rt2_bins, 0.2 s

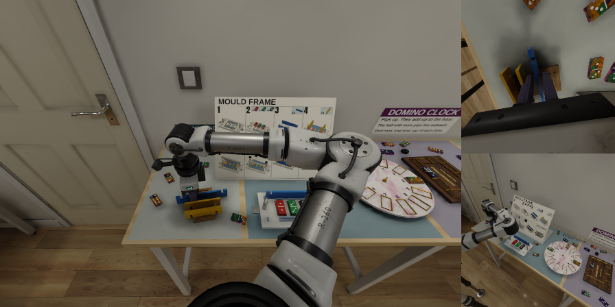R 598 165 891, 0 1 -100, 96 29 0, 19. Base. Head 6 41. Camera 254 8 1386, 75 8 -66, 10 -99 0

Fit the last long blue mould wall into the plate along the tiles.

0 128 128 128 128 128 128 248 128 128 128 128 128
